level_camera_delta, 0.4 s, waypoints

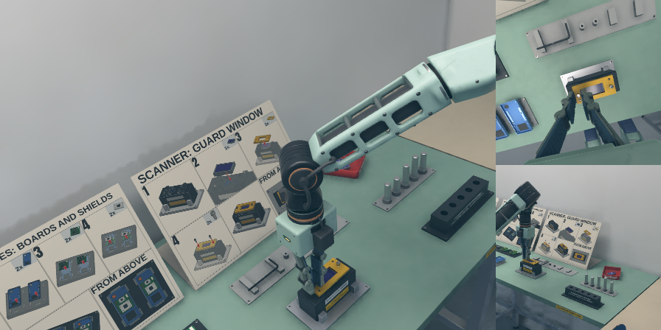R 16 696 566, 0 100 0, 79 0 61, 16. Camera 793, -9 57 81, 99 16 0

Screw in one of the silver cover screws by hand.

R500492500500499500501
